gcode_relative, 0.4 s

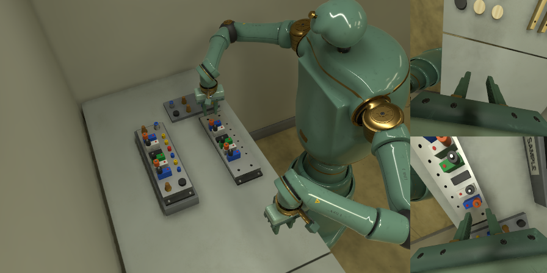R 468 -217 919, 0 0 -100, 100 -10 0, 32. L 424 367 982, 0 0 -100, 99 11 0, 36. Camera 722 759 1920, -15 -64 -75, -96 28 -5

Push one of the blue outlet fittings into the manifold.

T1 G91 G1 X-1.3 Y-32.9 Z-0.1 A0.0 B-0.1 C-16.4 S31.8
